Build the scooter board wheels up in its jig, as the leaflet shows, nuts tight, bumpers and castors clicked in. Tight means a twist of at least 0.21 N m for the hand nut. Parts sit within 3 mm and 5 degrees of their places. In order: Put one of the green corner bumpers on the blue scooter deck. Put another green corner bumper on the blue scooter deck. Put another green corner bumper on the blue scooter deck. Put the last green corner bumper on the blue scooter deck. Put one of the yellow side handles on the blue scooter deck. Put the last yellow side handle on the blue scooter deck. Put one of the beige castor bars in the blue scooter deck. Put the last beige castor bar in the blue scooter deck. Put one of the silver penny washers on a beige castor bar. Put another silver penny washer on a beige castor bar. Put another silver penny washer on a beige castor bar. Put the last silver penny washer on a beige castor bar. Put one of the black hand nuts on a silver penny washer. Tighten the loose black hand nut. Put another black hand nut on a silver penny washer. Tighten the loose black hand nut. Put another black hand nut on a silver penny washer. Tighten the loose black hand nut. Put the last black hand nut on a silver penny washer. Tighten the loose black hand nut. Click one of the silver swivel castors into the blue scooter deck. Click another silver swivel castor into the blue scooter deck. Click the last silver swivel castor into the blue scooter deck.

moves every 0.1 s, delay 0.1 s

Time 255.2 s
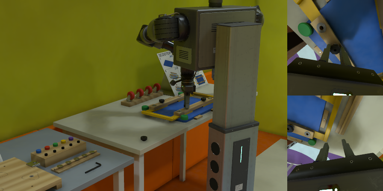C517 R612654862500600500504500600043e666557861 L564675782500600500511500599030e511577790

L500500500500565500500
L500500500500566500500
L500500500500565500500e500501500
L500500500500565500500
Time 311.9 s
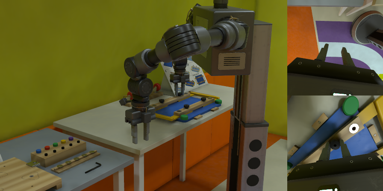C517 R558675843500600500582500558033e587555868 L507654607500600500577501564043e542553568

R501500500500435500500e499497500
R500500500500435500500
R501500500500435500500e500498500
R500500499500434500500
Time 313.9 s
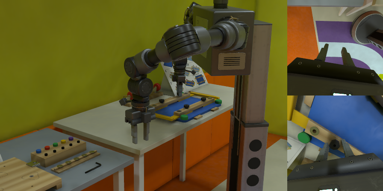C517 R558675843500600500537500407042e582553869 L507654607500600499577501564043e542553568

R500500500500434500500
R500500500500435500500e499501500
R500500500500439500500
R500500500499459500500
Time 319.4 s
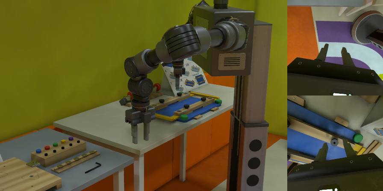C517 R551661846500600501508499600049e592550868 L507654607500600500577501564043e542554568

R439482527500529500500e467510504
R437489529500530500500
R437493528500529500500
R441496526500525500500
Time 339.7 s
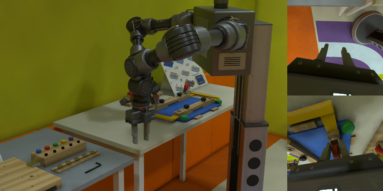C517 R520673794524591532420500560027e495571817 L507654607500600500577501564043e542553568

hold
R500500500
hold
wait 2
R500499500499500501500
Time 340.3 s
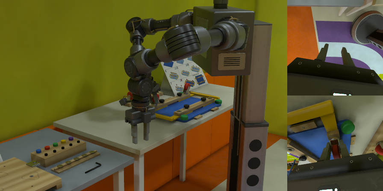C517 R520673794525591532420500560027e495571817 L507654607500600499577501564043e542553568

hold
hold
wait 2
R500499500500501500521
hold
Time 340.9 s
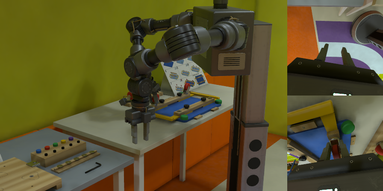C517 R520673794524592532420500561027e495571817 L507654607500600500577500564043e542553568

hold
hold
hold
R500500500
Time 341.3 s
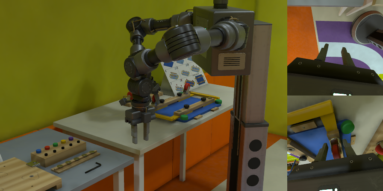C517 R520672794524592532421500561048e495571817 L507654607500600500577500564043e542553568

R500495500
R500487500
R500474500
R500462500
R497457509498507501500
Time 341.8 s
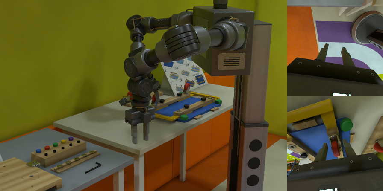C517 R520665794524592532421500561048e496564819 L507654607500600499577500564043e542553568

R491461524496521504500
R486472538495534506500e555472570
R482485546494542509500e566484567
R481495548495545510500e568496559
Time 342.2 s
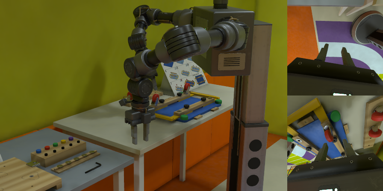C517 R516652804527595518444500583048e514553843 L507654606500600500577500564043e542553568

R480499546496546511500e565503547 L500500500
R479501544498546512500
R479502545501546512500
R478505548503545512500
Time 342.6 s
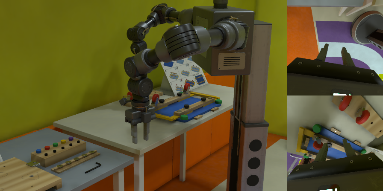C517 R507651822517599499504501600048e537555859 L507654607500600500577500564043e542553568

R478508552504543511500
R479511550504536509500
R482514543504526506500
R487517531503515503500
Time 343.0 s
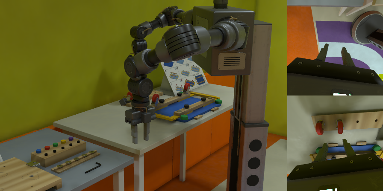C517 R499655841502600497556501583048e547558863 L507654607500600499577501564043e542553568

R492517517
R496515508e496507499 Le499500500
R499510503501499501500
hold
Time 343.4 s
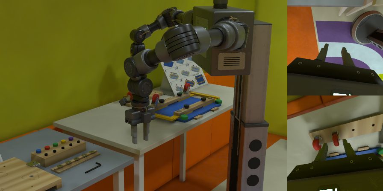C517 R496661848501600499563500578048e546561863 L507654607500600500577500564043e542553568

hold
R500500499
hold
hold
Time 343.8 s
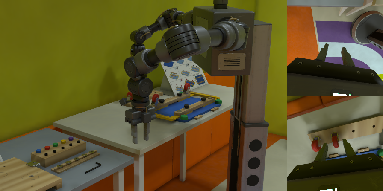C517 R496662848500600500562500578048e546561863 L507654607500600499577501564043e542553568

R500505499
R500512499
R501524500500499500500
R500532500
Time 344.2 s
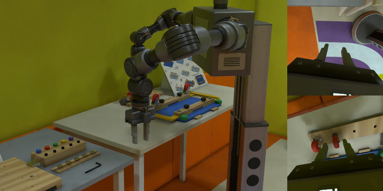C517 R496665848500600500562500578048e544562862 L507654607500600499577501564043e542553568

R500534499
R500530499
R500520500
R500511500
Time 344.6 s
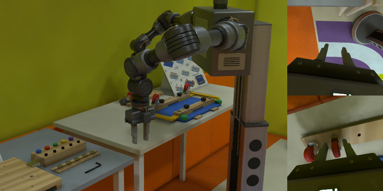C517 R496677848500600500562500579048e538566859 L507654607500600499577500564043e542553568

R500504500
hold
hold
R500500500500500500470
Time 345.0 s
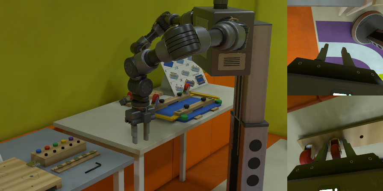C517 R496679848500600500562500579048e538566859 L507654607500600500577501564043e542553568

hold
hold
hold
hold
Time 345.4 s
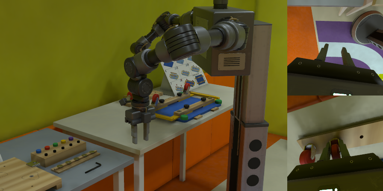C517 R496679848500600500562500579028e538566859 L507654607500600499577500564043e542553568

hold
R500498500
R500492500
R500484500
R501474500
R501465499
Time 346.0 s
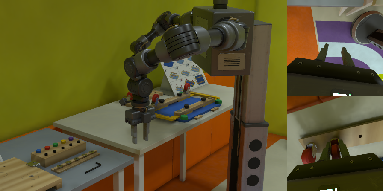C517 R495675848500600500562500579028e541564861 L507654607500600499577500564043e542553568

R501457497
R502455495
R505461491
R507472486
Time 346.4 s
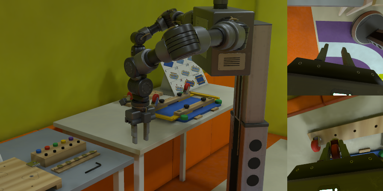C517 R496659846499600500562501579028e548560863 L507654607500600499577500564043e542553568

R507486485
R506496487
R503501492
R501502496
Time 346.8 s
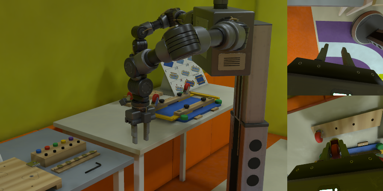C517 R499654842500600500562500579028e549560864 L507654607500600499577500564043e542553568

R501502499
hold
hold
hold
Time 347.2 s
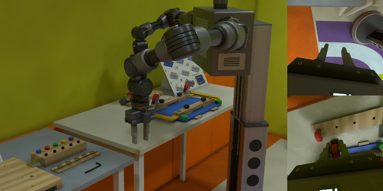C517 R499655841500600500562500579028e549560864 L507654607500600499577501564043e542553568

hold
B500500496
B500500489
B500500480
B500500472
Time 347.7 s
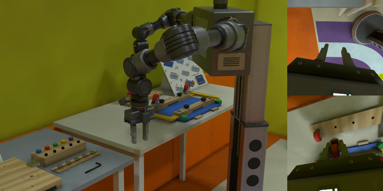C517 R501654842500600500563500578028e551560865 L505654608500600500578500563043e540553569

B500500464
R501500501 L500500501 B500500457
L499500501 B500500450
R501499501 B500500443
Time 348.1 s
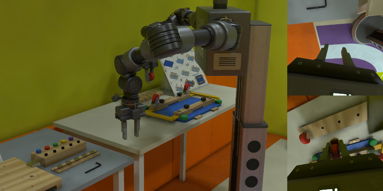C517 R517655854500600500572500570028e573560871 L493654621500600500585500553043e520553580

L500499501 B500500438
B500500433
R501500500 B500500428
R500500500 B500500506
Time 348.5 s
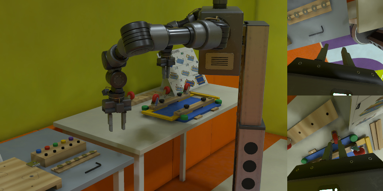C517 R546654868500600500584500555018e606560874 L478654644500600500593500536043e495553600

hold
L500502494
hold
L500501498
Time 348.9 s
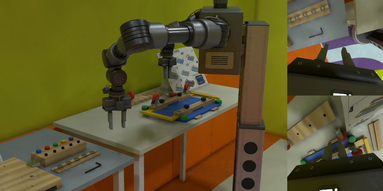C517 R540655866500600499581500558018e594560874 L481654640500600499592501540043e504553592

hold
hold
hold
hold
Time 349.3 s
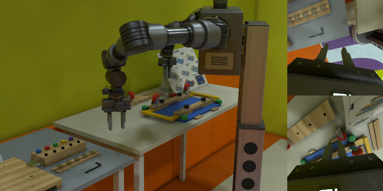C517 R541655867500600499581501558018e595560874 L481654641499600499592501540043e503553593

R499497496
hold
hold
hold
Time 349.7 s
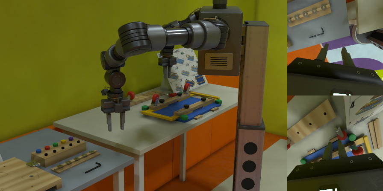C517 R540654865500600500581500558018e595560874 L481654639500600500592500540043e503553593

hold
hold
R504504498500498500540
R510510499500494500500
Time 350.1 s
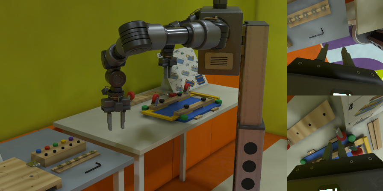C517 R540654866500600500582500558018e595560874 L481654640500600500592501540043e503553593

R518519501500488500500
R522524501500483500500
R520527500500483500500
R514526499501484500500
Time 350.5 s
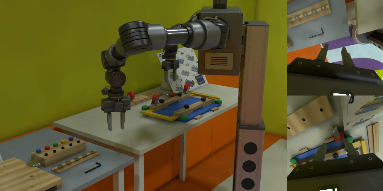C517 R547662866500600500570500571058e599562874 L481654640500600500592501540043e503553593

R506522499501490500500
R502516500500495500500
R500510500
R501505500
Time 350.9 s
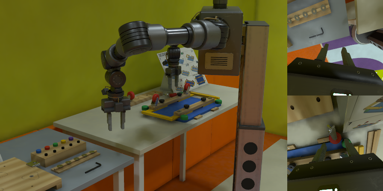C517 R550670866500600500561500580058e597563874 L481654639500600500592500540043e503553593

R501502500
hold
L500500500
hold
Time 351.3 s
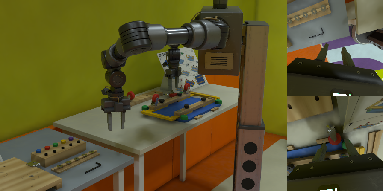C517 R550671866500600500561500580058e597563874 L481654639500600500592501540043e503553593

hold
hold
hold
R500501499
R500503499
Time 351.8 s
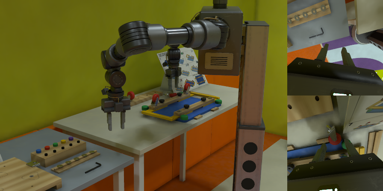C517 R550671866500600500561500579058e597563874 L481654640500600500592501540043e503553593

R500505500
R499506500
R499506500
R499506499
